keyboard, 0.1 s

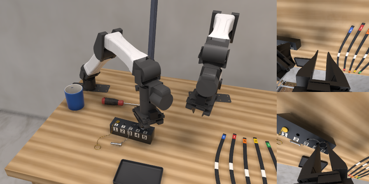R 26 639 714, 4 100 -8, 92 0 39, 23. L 222 558 694, -13 99 -4, 90 10 -43, 29. Camera 700, 1 56 83, 100 -1 0

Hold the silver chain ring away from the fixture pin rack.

R> r5 q1 x4
